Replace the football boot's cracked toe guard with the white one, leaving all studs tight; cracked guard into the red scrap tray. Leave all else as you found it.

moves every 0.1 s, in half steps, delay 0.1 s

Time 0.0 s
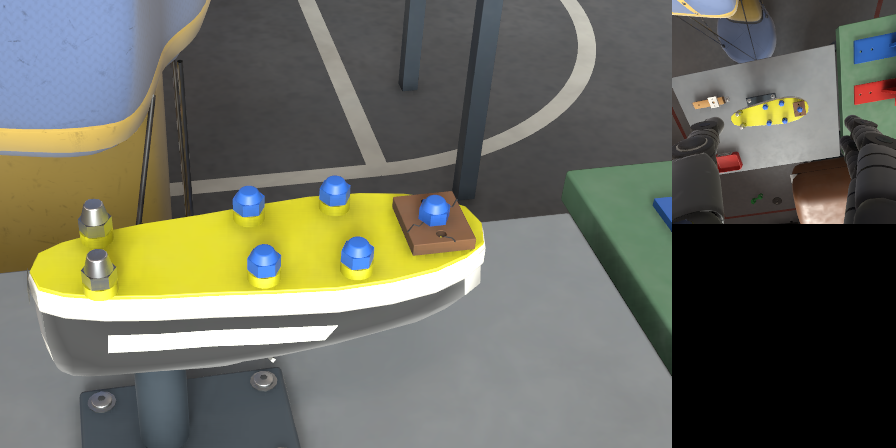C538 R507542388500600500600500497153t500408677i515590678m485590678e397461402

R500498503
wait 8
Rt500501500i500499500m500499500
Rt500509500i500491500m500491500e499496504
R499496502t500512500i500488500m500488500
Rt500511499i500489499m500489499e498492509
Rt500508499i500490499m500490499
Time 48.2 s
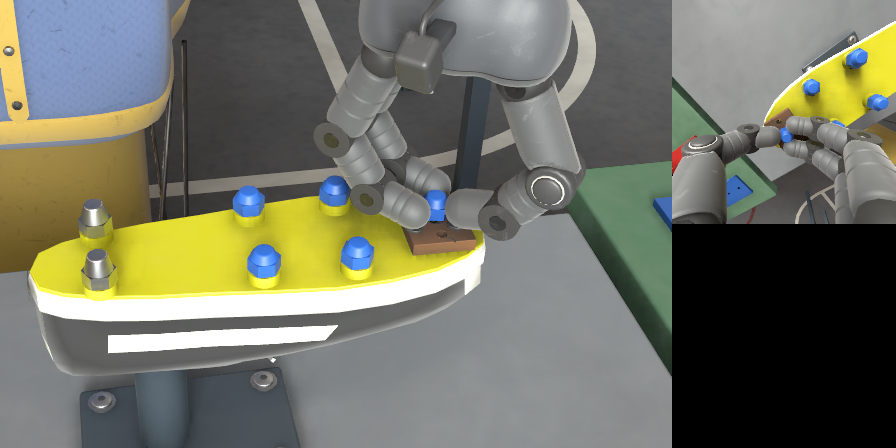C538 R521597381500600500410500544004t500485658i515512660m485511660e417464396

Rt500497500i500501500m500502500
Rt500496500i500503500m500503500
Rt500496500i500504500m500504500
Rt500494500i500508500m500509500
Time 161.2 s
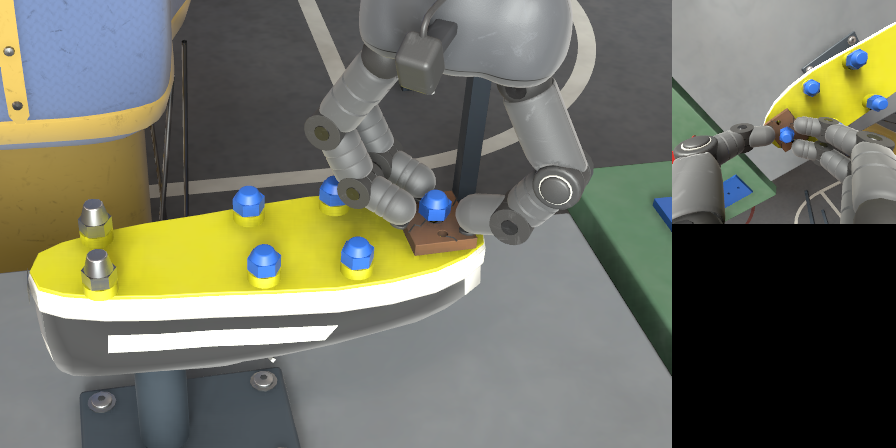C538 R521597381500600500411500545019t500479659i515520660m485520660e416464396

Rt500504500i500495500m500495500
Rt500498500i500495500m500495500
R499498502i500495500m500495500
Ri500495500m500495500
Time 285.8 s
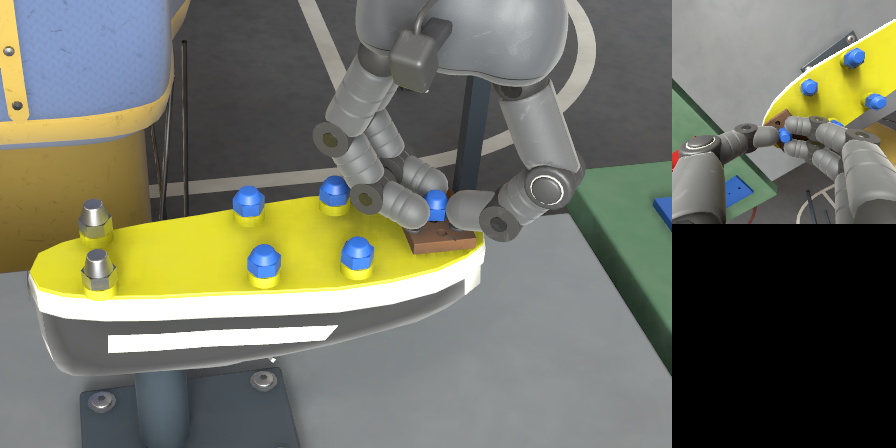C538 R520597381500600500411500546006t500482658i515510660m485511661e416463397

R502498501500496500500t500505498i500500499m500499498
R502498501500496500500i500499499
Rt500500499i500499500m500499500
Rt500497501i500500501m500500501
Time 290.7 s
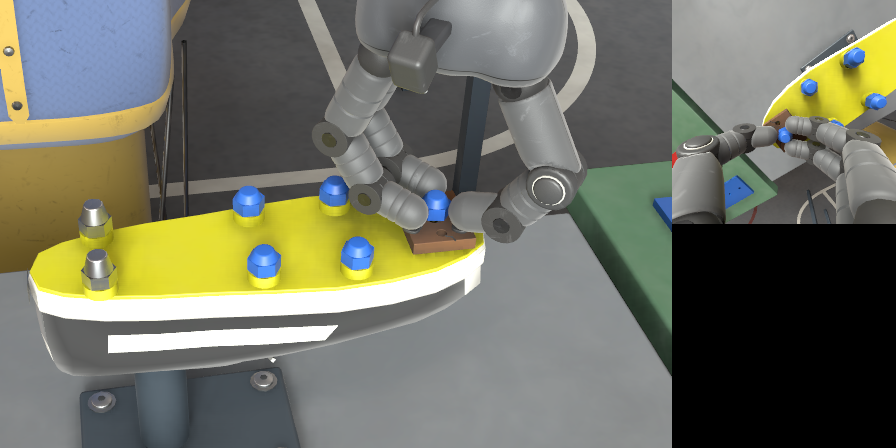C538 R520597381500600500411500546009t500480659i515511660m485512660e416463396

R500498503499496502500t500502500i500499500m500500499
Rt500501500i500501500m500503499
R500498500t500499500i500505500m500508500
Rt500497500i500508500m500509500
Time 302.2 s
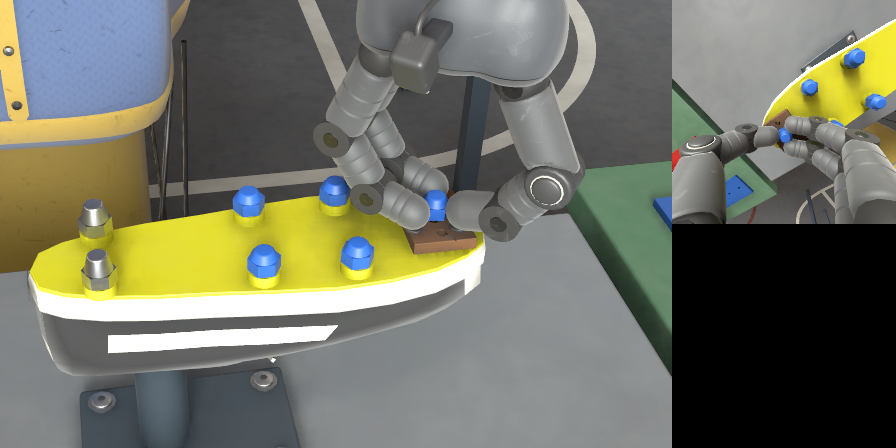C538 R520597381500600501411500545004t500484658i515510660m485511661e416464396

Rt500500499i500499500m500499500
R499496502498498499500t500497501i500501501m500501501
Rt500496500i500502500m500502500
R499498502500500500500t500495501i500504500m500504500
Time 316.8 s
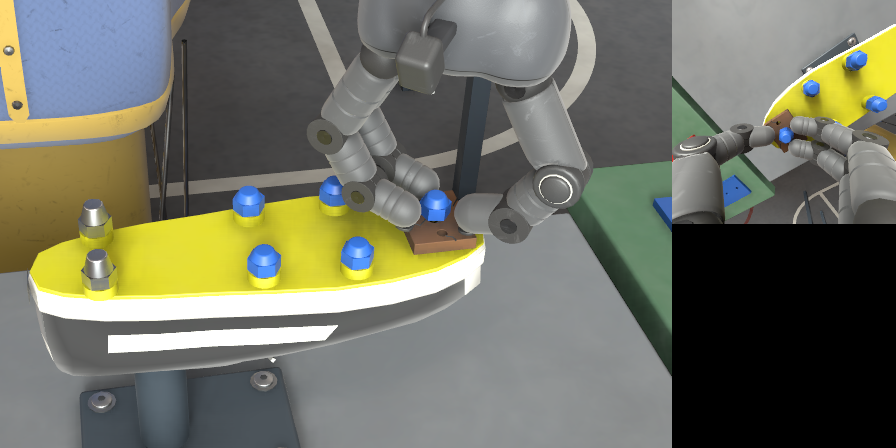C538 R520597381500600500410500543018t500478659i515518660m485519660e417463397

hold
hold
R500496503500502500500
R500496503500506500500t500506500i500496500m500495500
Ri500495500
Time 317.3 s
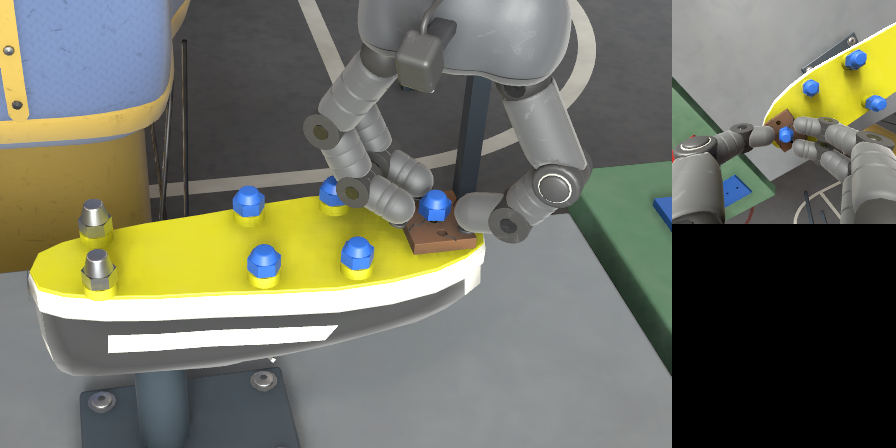C538 R520597381500600500410500544020t500478659i515520660m485521660e417463397

Rt500506500i500495500m500495500
Rt500504500i500495500m500495500
Rt500498500i500495500m500495500
Ri500495500m500495500
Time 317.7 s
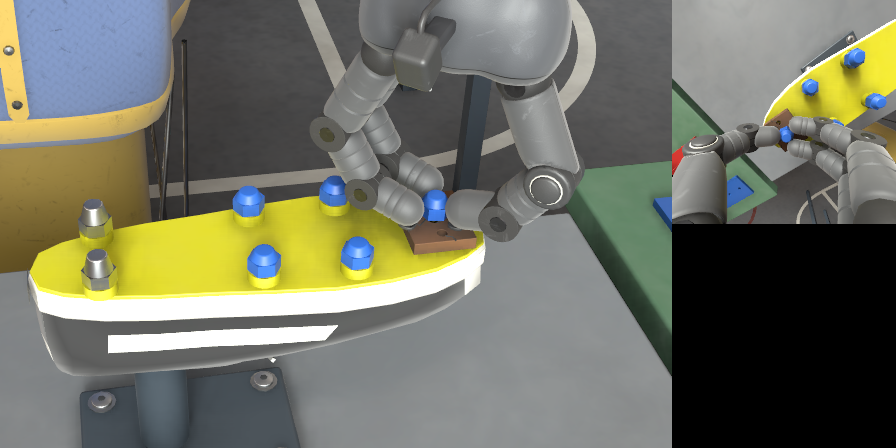C538 R521597381500600500411500546008t500484659i515514660m485514660e417463397

Ri500495500m500494500
Ri500501500m500494500
R502498501t500502499i500499499m500499499
R502498501500498500500t500504498i500498498m500499497
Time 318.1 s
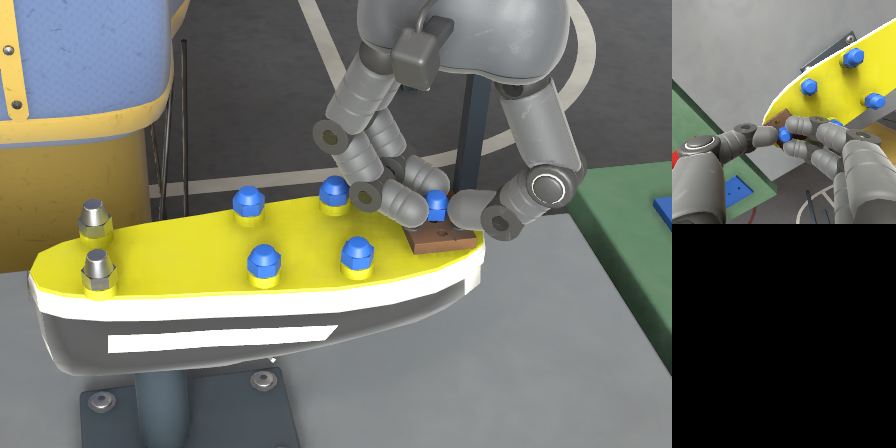C538 R520597381500600500411500546007t500482659i515512660m485510661e417463397

R502500501500496500500t500506498i500496498m500497497
R502498501500496500500t500504498
Rt500501499i500500499m500500499
Rt500496500i500505500m500506500
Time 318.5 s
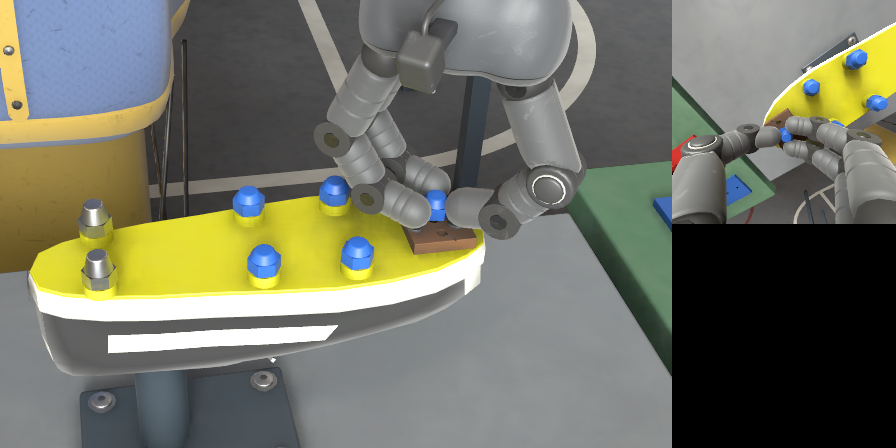C538 R521597381500600500410500544004t500485658i515511660m485511660e417463397

R499498502t500494501i500509500m500509500
Rt500494501i500509500m500509500
Ri500506501
hold
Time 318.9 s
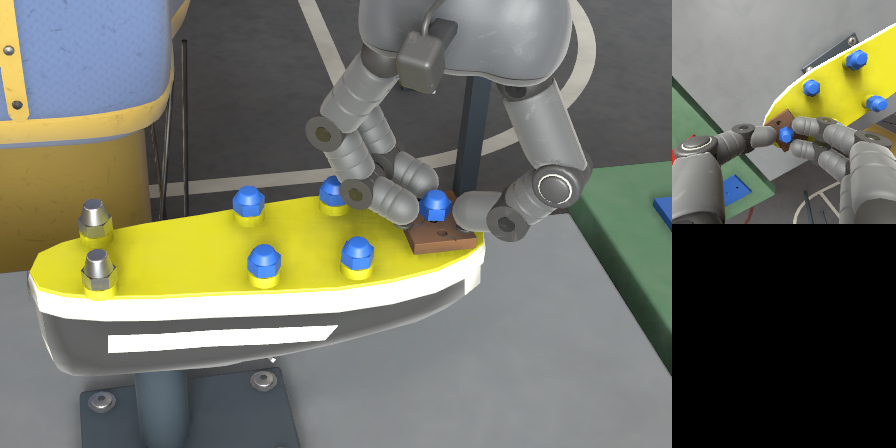C538 R521597381500600500410500544018t500479658i515520660m485519660e417463397

hold
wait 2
R500498503500502500500
R500498503500504500500t500505500i500495500m500496500
R500498503500504500500t500506500m500495500
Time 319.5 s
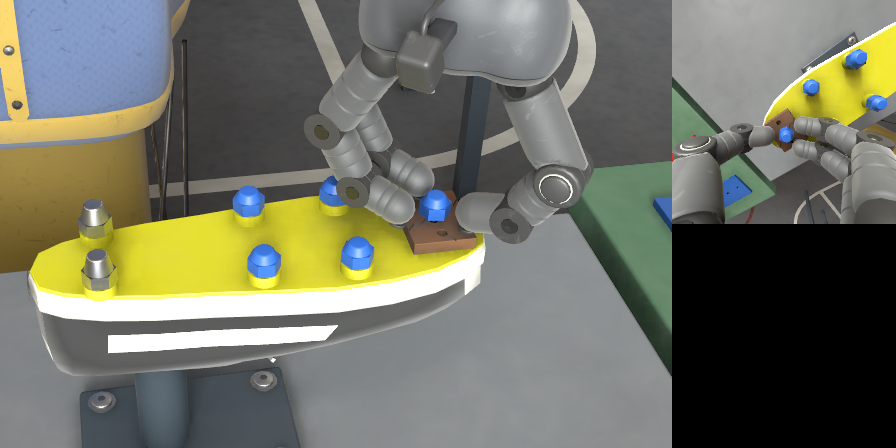C538 R521597381500600500411500545019t500479658i515520660m485520660e417463397

Ri500495500m500495500
Rt500504500i500495500m500495500
Ri500495500m500495500
Rt500499500i500495500m500495500
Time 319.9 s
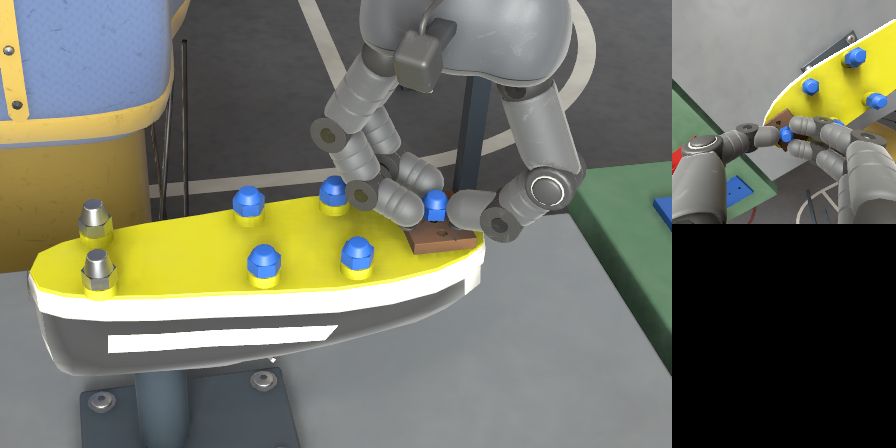C538 R521597381500600500411500546007t500484659i515514661m485514660e417463396

R499498502t500498500i500498500m500495500
Ri500500499m500495500
Rt500500499i500499499m500498500
R502498501498498499500t500503499i500497499m500499499
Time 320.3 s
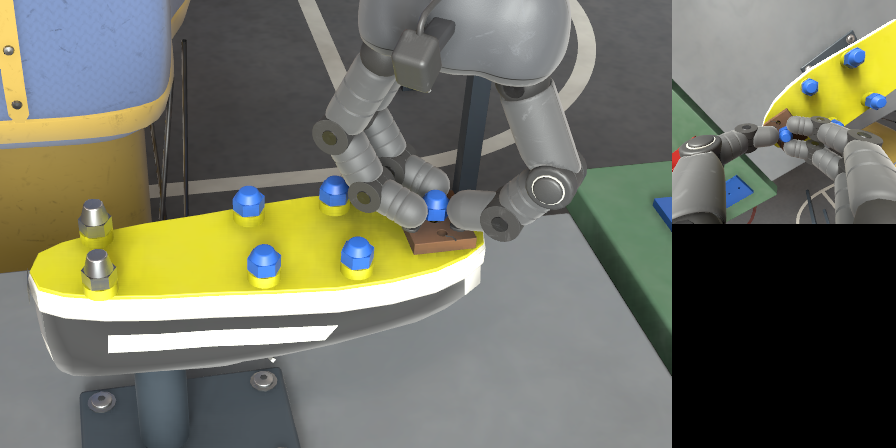C538 R520597381500600500411500546007t500482659i515512660m485510661e417463396

R502498501500496500500t500504498i500496498m500498498
R502498501500496500500t500504498i500496498
Rt500501499i500499499m500500499
Rt500496501i500505500m500506500
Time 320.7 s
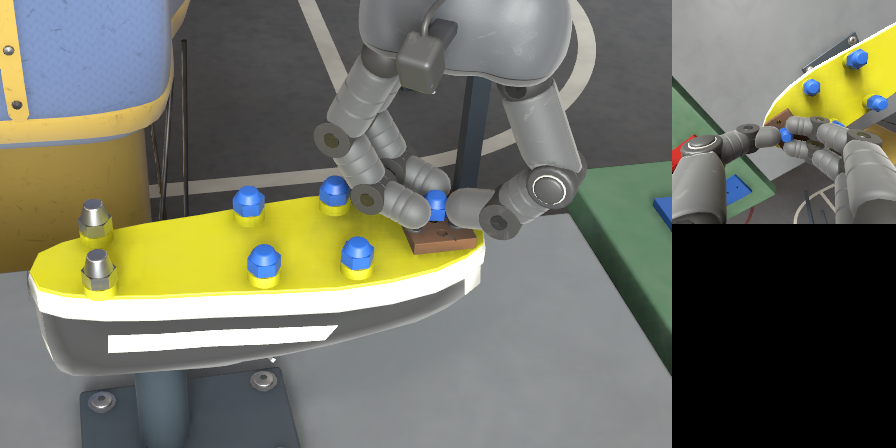C538 R521597381500600500410500544004t500485658i515511660m485511660e417463397

Rt500494501i500509500m500509500
R499498502t500494501i500509500m500509500
hold
Ri500502500
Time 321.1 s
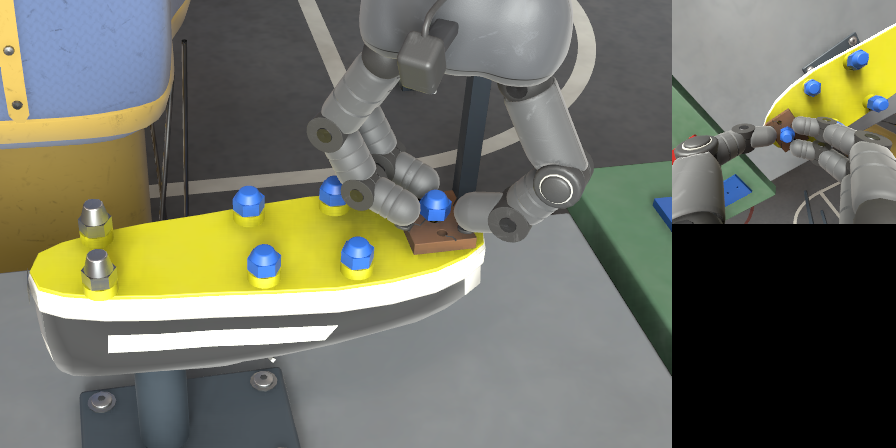C538 R521597381500600500410500544019t500479659i515520660m485520660e417463397

hold
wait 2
R500498503500502500500m500499500
R500498503500506500500t500505500i500496500m500496500
Rt500506500i500495500m500495500
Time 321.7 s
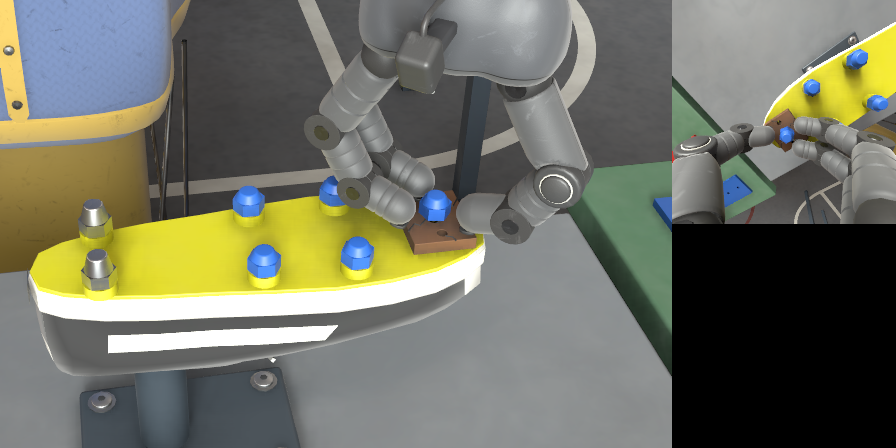C538 R521597381500600500410500545021t500478659i515521660m485521660e417463397

R499498502i500495500m500495500
Rt500503500i500495500m500495500
Rt500503500i500495500m500495500
Rt500503500i500495500m500495500
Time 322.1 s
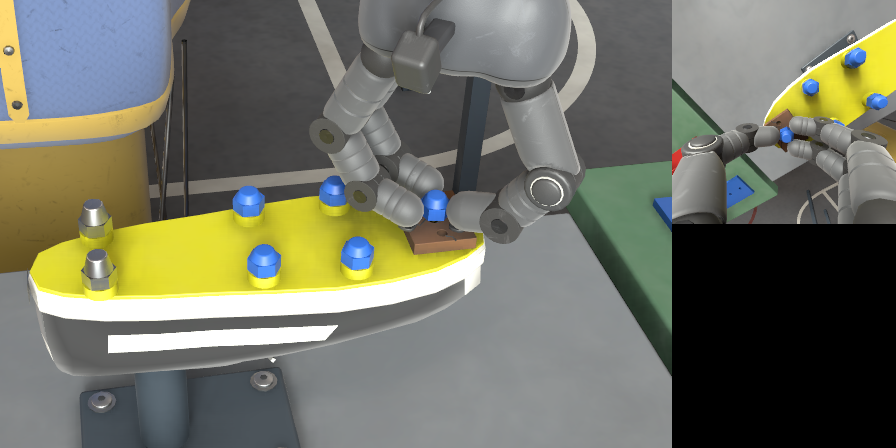C538 R521597381500600500411500546008t500484659i515514660m485514660e417464396

Rt500498500i500495500m500495500
Ri500499500m500495500
Rt500500499m500498499
R500498503500498500500t500504499i500499499
R500498503500496500500t500506498i500497499m500498498
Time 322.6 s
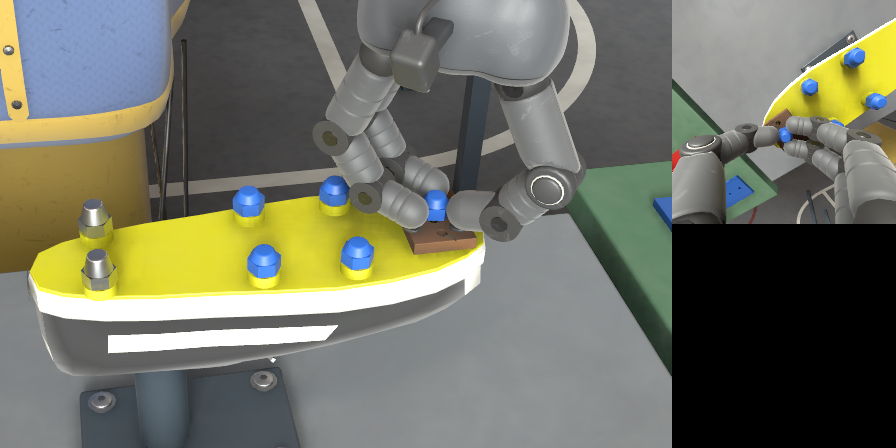C538 R520597381500600500411500545005t500484659i515511660m485511661e416463396

R500498503500496500500t500504498
R500498503500496500500t500500499i500499500m500499500
Rt500497500i500501500m500501500
Rt500496500i500503500m500502500
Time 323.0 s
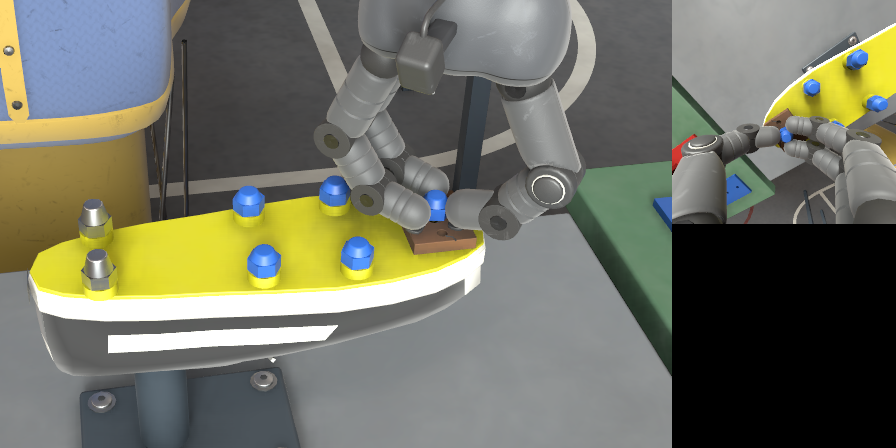C538 R521597381500600500410500543005t500484659i515511660m485511660e417463396

Rt500495500i500504500m500504500
Rt500495500i500505500m500505500
R499498502i500509500m500509500
Rt500499500i500506500m500506500
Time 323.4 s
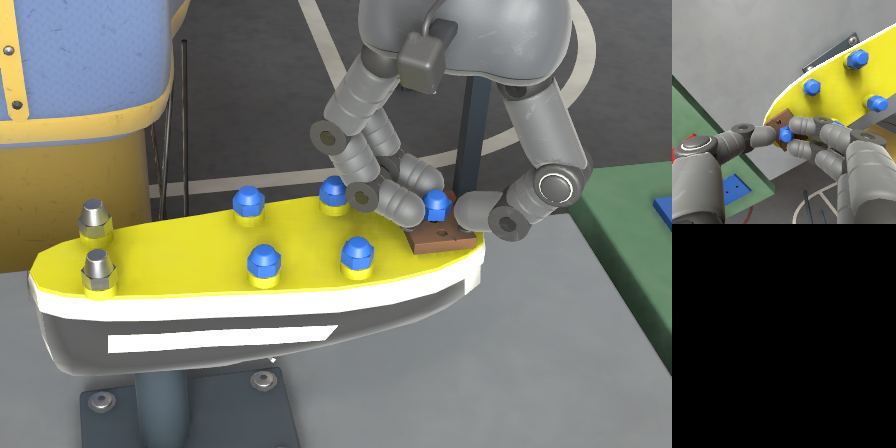C538 R521597381500600500410500543015t500478659i515516660m485516660e417463397

hold
hold
hold
R499498502500504500500
R500498500500508500500t500506500i500495500m500495500
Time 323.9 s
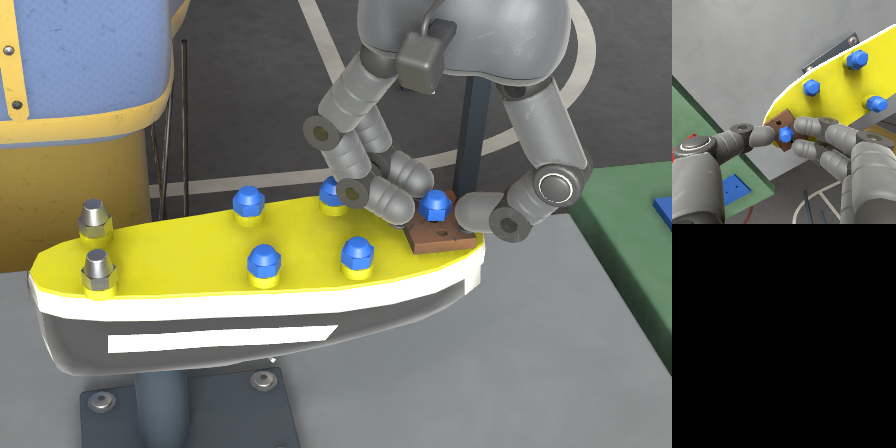C538 R521597381500600500410500543020t500478659i515521660m485521661e417463396

Rt500507500
Ri500495500m500494500
Rt500504500i500494500m500494500
Rt500498500i500495500m500494500
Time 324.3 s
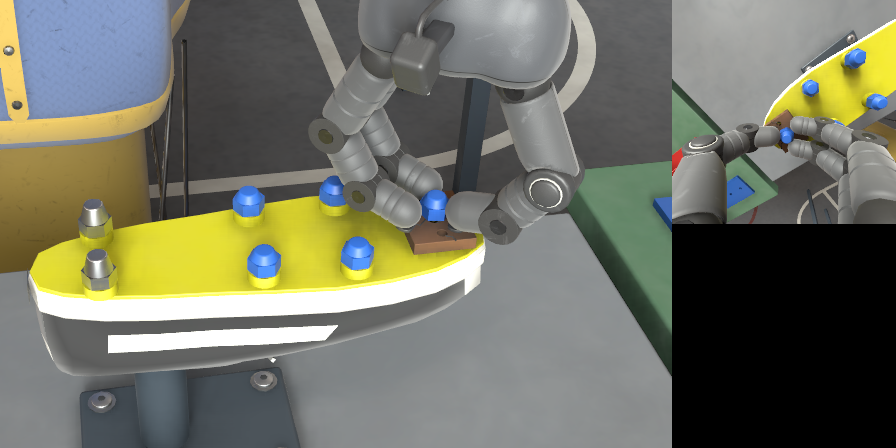C538 R521597380500600500411500546008t500484659i515515660m485515661e416464396

Ri500494500m500494500
Ri500494500m500494499
Rt500501499i500499499m500498498
Rt500503499i500499498m500498498
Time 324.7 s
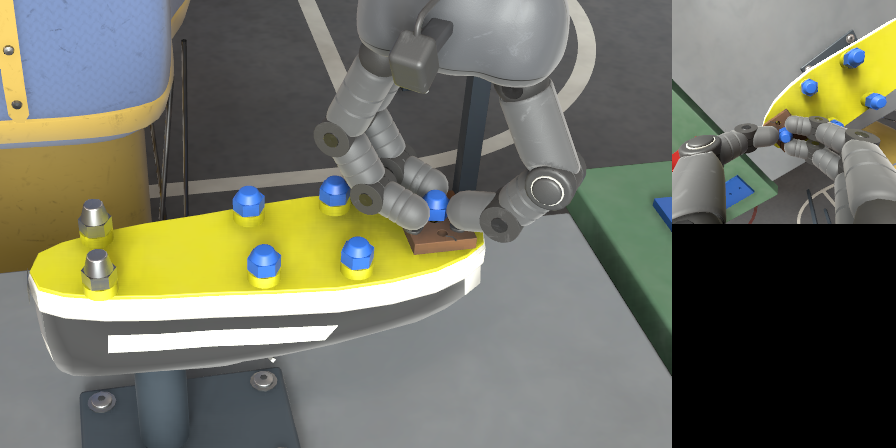C538 R520597381500600500411500546006t500482659i515510661m485511661e416464396

R502498501499498502500t500505498i500498498m500497497
R502498501499496502500i500497498m500495497
R500496503500494500500t500503499i500498499m500496498
Rt500500499i500499500m500499500
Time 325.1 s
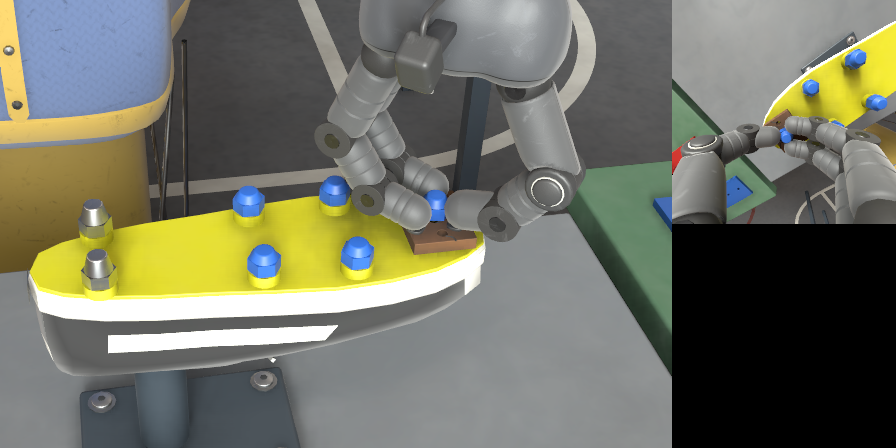C538 R521597381500600500410500545004t500485658i515510660m485511660e417463397

Rt500498500i500501500m500501500
Rt500497500i500503500m500503500
Rt500496500i500504500m500504500
Rt500495500i500505500m500505500
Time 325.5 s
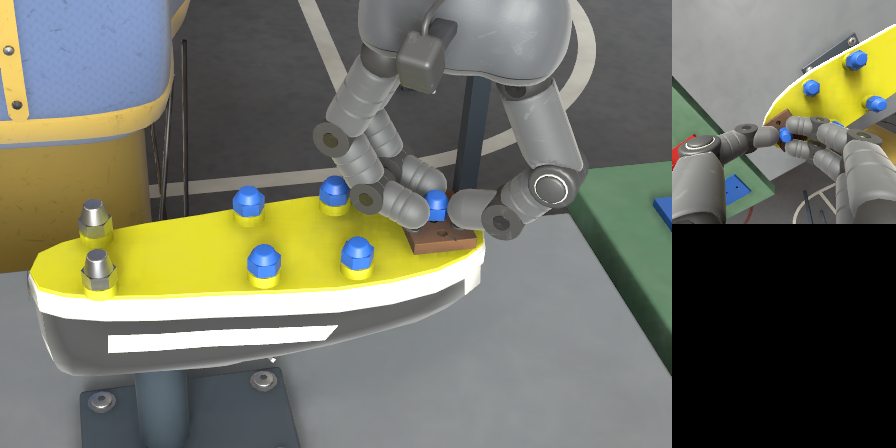C538 R521597381500600500410500543008t500482658i515512660m485513661e417463397

Ri500509500m500509500
Ri500507500m500506500
Ri500504500
hold
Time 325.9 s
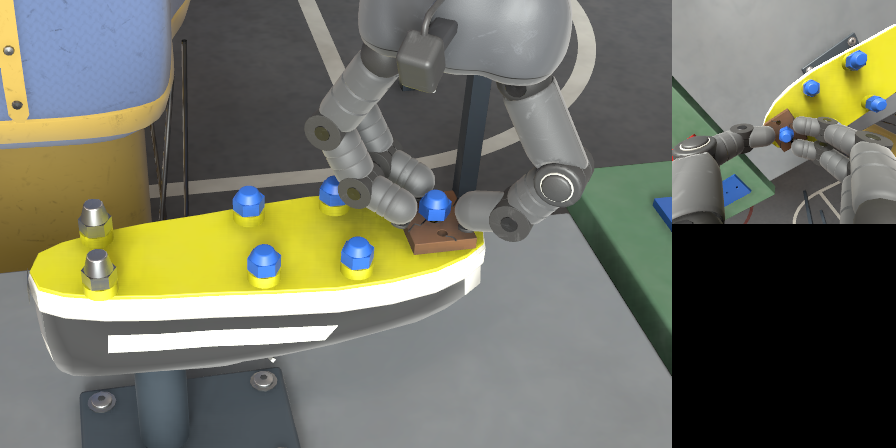C538 R521597381500600500410500543020t500478658i515520660m485521661e417463397

hold
R499500502500502500500
R499500502500506500500t500505500i500496500m500495499
Rt500506500i500495500m500494499
Ri500495500
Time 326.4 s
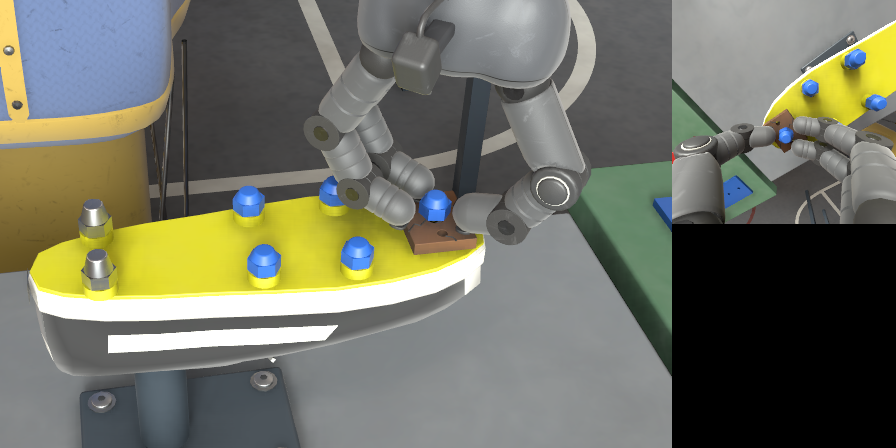C538 R520597380500600500411500546014t500481658i515518660m485518660e417464396

R500498503t500503500i500495500m500495500
Rt500503500i500495500m500495500
Rt500498500i500495500m500495500
Ri500495500m500495500
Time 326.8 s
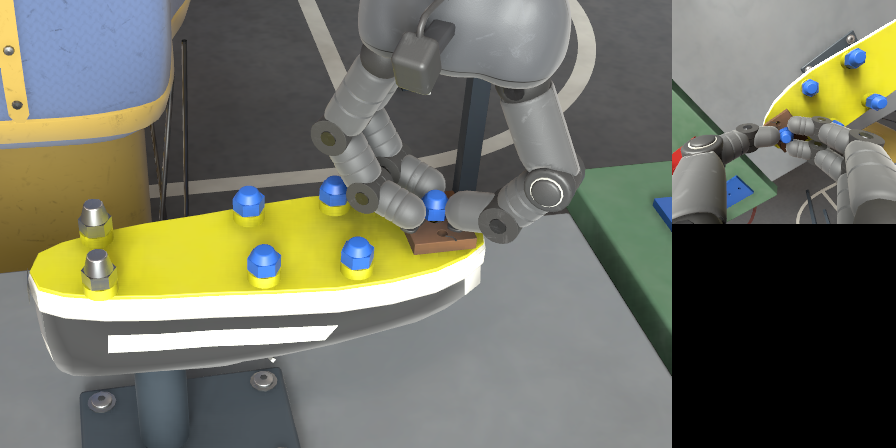C538 R520597381500600500411500546007t500484658i515513660m485513660e417464396

Ri500495500m500495500
Rt500501500i500499499m500499499
R502498501498498499500t500503499i500499498m500499498
R502500501498496499500t500505498i500498498m500498498
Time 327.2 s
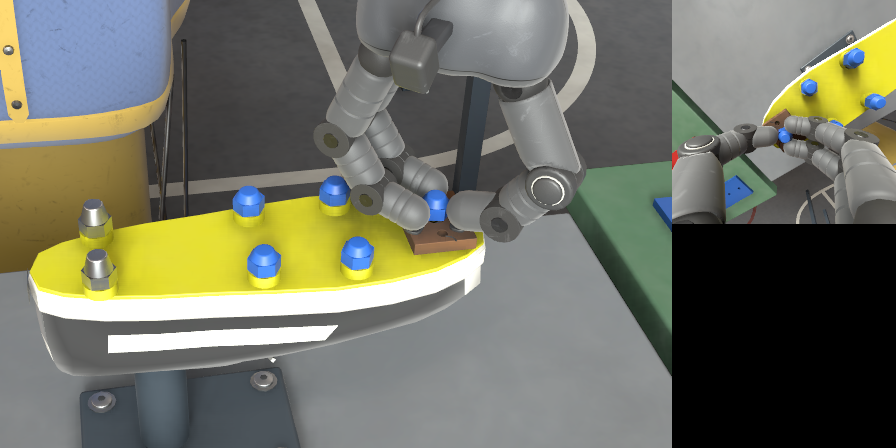C538 R520597381500600500411500545006t500483658i515510660m485511660e416464396

R502498501500496500500t500505498i500497498m500496498
Rt500502499i500500499m500499499
Rt500497500i500506500m500505500
Rt500494501i500510500m500509500
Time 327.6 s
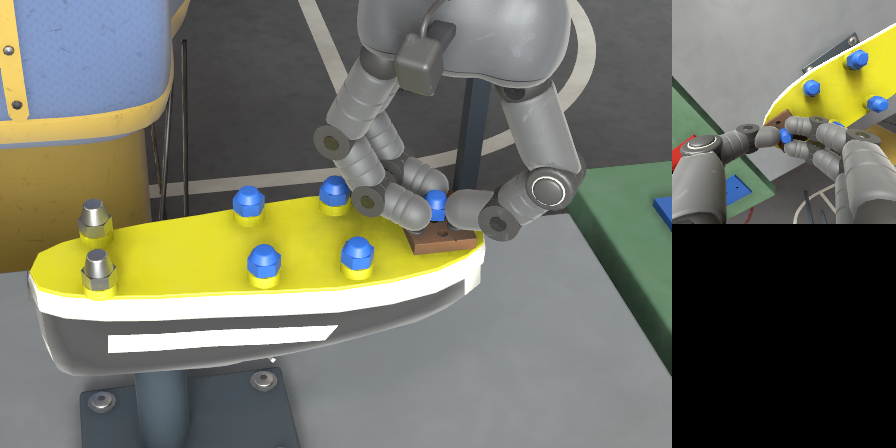C538 R521597381500600500410500544005t500484658i515511660m485512660e417463396

Rt500494501i500510501m500509500
hold
Ri500502500m500502500
hold
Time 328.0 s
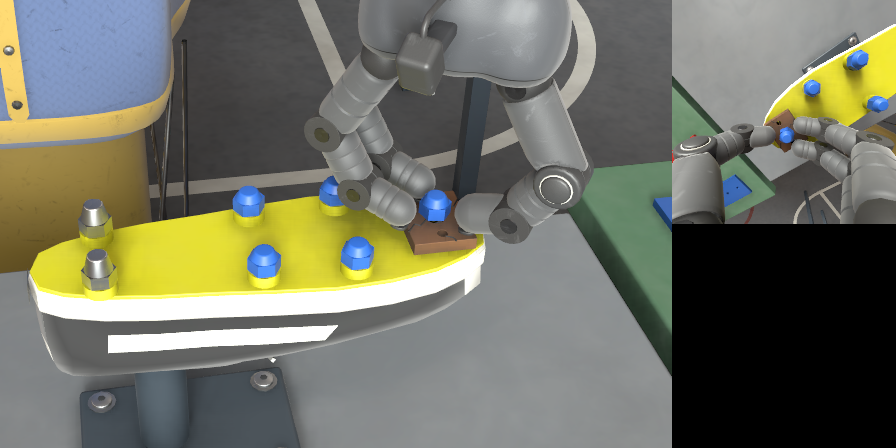C538 R521597381500600500410500544021t500478659i515521660m485521660e417463396

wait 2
R499498502500502500500
R499498502500504500500t500505500i500496500m500496500
R500496503500504500500t500506500i500495500m500495500
R500496503i500495500m500495500
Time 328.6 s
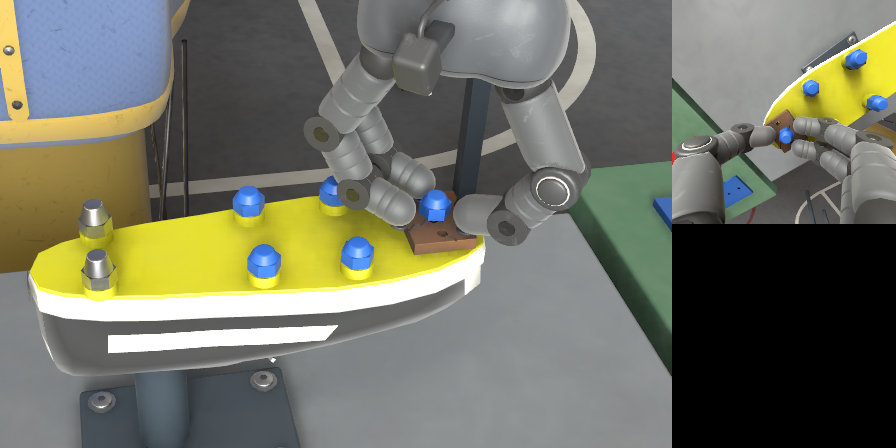C538 R521597380500600500411500545014t500481659i515518660m485518660e416464396

R500498503500502500500t500504500i500495500m500495500
Rt500503500i500495500m500495500
Rt500499500i500495500m500495500
Rt500498500i500495500m500495500
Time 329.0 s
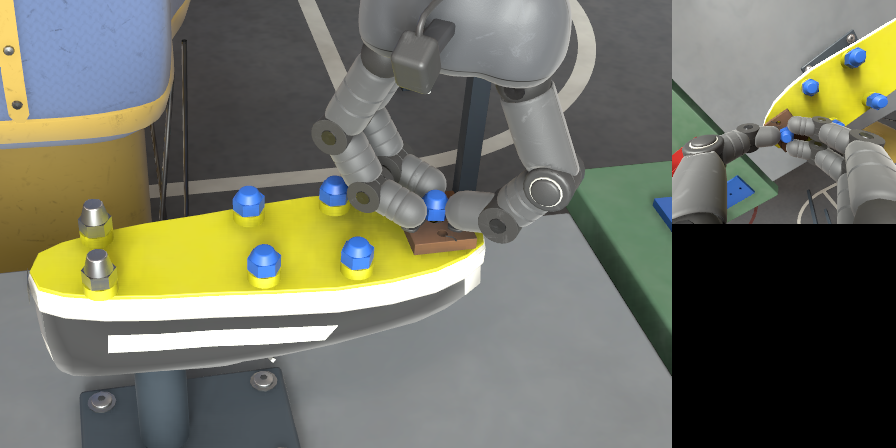C538 R521597381500600500411500546006t500484659i515512660m485513660e416464396

Ri500501500m500495500
R499498502500498500500t500501500i500499500m500498500
R499498502500496500500t500503499i500498499m500499499
R502498501500496500500t500504498i500496499m500498498
R502498501500496500500i500497499
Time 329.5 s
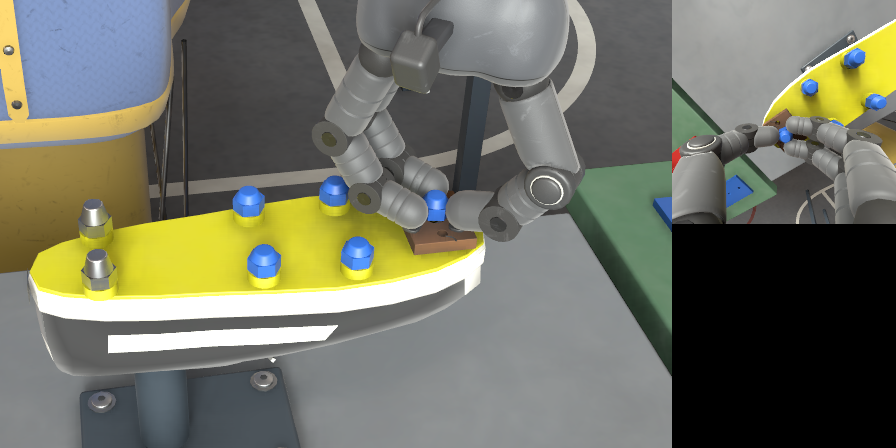C538 R520597381500600500411500545005t500483659i515511660m485511661e416464396

Rt500501499i500501499m500500499
Rt500497500i500506500m500506500
Rt500494500i500509500m500509500
Rt500494500i500509500m500509500
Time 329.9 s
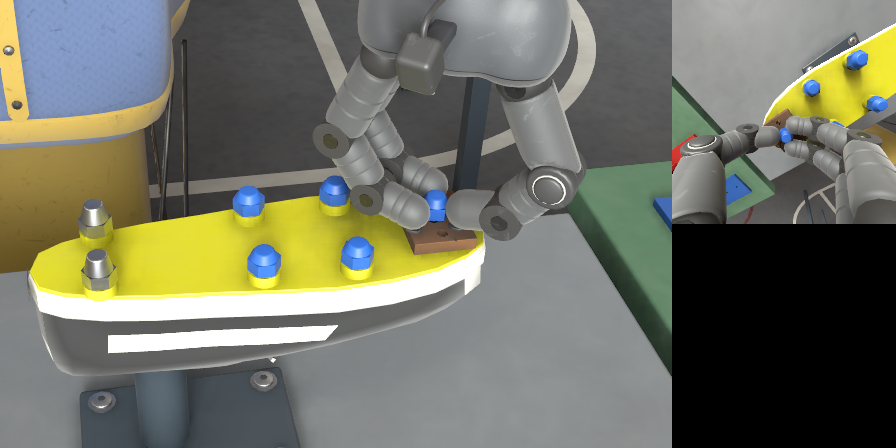C538 R521597381500600500410500543007t500484658i515512660m485513660e417464396

hold
Ri500502500m500502500
hold
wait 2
R499498502500502500500
